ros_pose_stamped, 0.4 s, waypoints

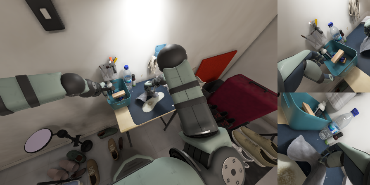R 547 -292 82, -1 1 -100, 93 36 0, 0, tips 13 38 104, 17 49 105, 2 44 105, -10 41 102. L 514 -4 219, -1 -21 -98, -100 9 -1, 47, tips 12 -9 105, 18 -69 105, 4 -69 106, -11 -70 102. Camera 126 -31 638, 60 -26 -76, -40 -92 0
right_pose: {position: {x: 0.5468, y: -0.2918, z: 0.0817}, orientation: {x: -0.565, y: -0.825, z: -0.001, w: 0.004}}
right_gripper: {position: 0.0000}
right_thumb: {thumb_x: 0.0130, thumb_y: 0.0379, thumb_z: 0.1039}
right_index: {index_x: 0.0175, index_y: 0.0491, index_z: 0.1046}
right_middle: {middle_x: 0.0015, middle_y: 0.0438, middle_z: 0.1052}
right_ring: {ring_x: -0.0103, ring_y: 0.0410, ring_z: 0.1020}
left_pose: {position: {x: 0.5136, y: -0.0040, z: 0.2190}, orientation: {x: 0.670, y: -0.735, z: 0.075, w: 0.076}}
left_gripper: {position: 0.0472}
left_thumb: {thumb_x: 0.0123, thumb_y: -0.0093, thumb_z: 0.1048}
left_index: {index_x: 0.0180, index_y: -0.0692, index_z: 0.1049}
left_middle: {middle_x: 0.0037, middle_y: -0.0689, middle_z: 0.1056}
left_ring: {ring_x: -0.0109, ring_y: -0.0695, ring_z: 0.1024}

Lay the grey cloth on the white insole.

right_pose: {position: {x: 0.4948, y: -0.3143, z: 0.0648}, orientation: {x: -0.569, y: -0.822, z: -0.001, w: 0.004}}
right_thumb: {thumb_x: 0.0193, thumb_y: 0.0750, thumb_z: 0.0765}
right_index: {index_x: 0.0165, index_y: 0.0277, index_z: 0.0941}
right_middle: {middle_x: 0.0045, middle_y: 0.0314, middle_z: 0.0983}
right_ring: {ring_x: -0.0103, ring_y: 0.0415, ring_z: 0.1020}
left_pose: {position: {x: 0.5132, y: -0.0044, z: 0.2192}, orientation: {x: 0.670, y: -0.735, z: 0.075, w: 0.075}}
left_gripper: {position: 0.0473}
left_thumb: {thumb_x: 0.0124, thumb_y: -0.0088, thumb_z: 0.1043}
left_index: {index_x: 0.0180, index_y: -0.0697, index_z: 0.1049}
left_middle: {middle_x: 0.0037, middle_y: -0.0689, middle_z: 0.1052}
left_ring: {ring_x: -0.0109, ring_y: -0.0697, ring_z: 0.1024}
